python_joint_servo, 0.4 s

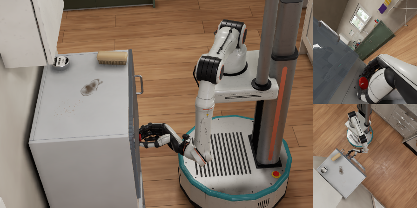R joints -66 74 98 137 -106 113, 497 278 729, 100 0 -10, 0 -100 0, 51, tips 21 30 177, 30 103 178, 6 103 178, -18 104 173, -39 106 155. Torso joints 488. Camera 417 1802 2332, 0 -74 -68, -100 5 -5
arm.servo_j([-1.158, 1.289, 1.713, 2.395, -1.844, 1.964])
arm.gripper.move(0.051)
arm.move_thumb(0.021, 0.030, 0.177)
arm.move_index(0.030, 0.103, 0.178)
arm.move_middle(0.006, 0.103, 0.178)
arm.move_ring(-0.018, 0.104, 0.173)
arm.move_little(-0.039, 0.106, 0.155)
torso.move(0.488)

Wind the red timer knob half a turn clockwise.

arm.servo_j([-1.143, 1.494, 1.561, 2.607, -2.381, 1.789])
arm.move_thumb(0.021, 0.032, 0.177)
arm.move_index(0.030, 0.101, 0.178)
arm.move_middle(0.006, 0.102, 0.178)
arm.move_ring(-0.018, 0.102, 0.173)
arm.move_little(-0.039, 0.105, 0.155)
